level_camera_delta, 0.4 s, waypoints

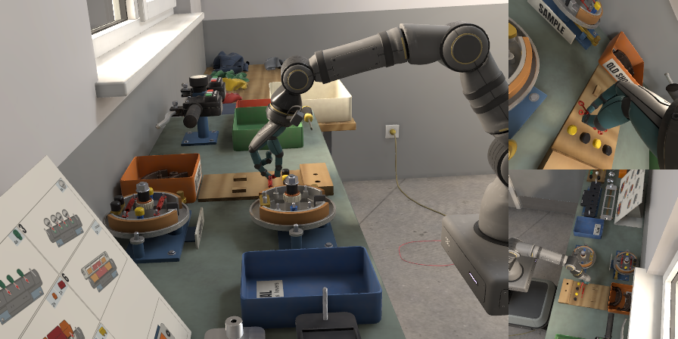R 16 411 1119, 24 97 2, -95 24 18, 0, tips 13 30 104, 13 49 105, 5 37 58. Base. Camera 463, -2 34 94, 100 5 0

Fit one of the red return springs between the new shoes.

R530496491493491464501t501506498i501494498m500500497 B500499500
